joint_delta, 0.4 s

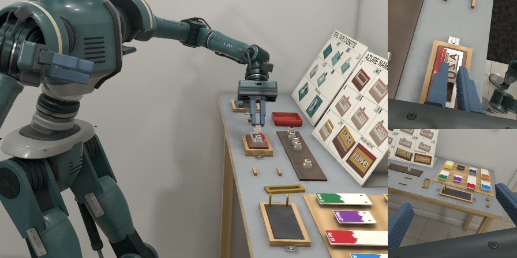R joints -9 32 73 142 -73 90 -38, 290 -345 315, 82 52 -24, 57 -72 39, 110. L joints 48 74 -59 106 -75 54 -46, 454 270 81, 26 -58 -77, -91 -42 1, 13. Torso joints 411. Base. Camera 930 -1292 554, -38 88 -29, 91 40 3

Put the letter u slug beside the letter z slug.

L485490491493483477493496 B500500500
